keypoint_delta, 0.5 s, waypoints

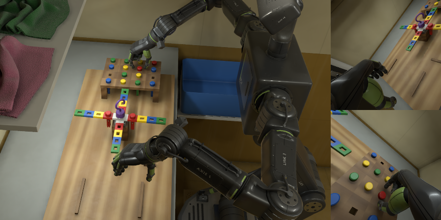R -49 1053 1420, 0 100 0, -100 0 2, 22, tips 15 21 124, 15 73 126, 6 43 74, -10 40 66, -21 39 60. L -27 930 751, 0 100 -2, 89 -1 -46, 66, tips 15 -6 124, 21 -87 125, 4 -87 125, -13 -87 121, -27 -87 110. Base. Camera 1161, 4 67 74, 100 -6 0

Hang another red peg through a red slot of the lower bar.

R501505499489501500511501500t500507500i500491500m500500500r500500500l500500500 L500500500504500498496500503t501500501i500500500m500500500r500500500l500497499 B500500500
